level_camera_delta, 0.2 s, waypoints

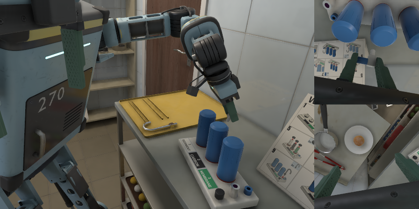R -120 104 222, 0 100 0, 30 0 95, 110. L 232 314 588, 45 89 4, -9 0 100, 35. Base. Camera 536, 2 44 90, 100 -4 0

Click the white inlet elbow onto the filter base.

R500500500500500500500 L513499455502493482491 B500500500
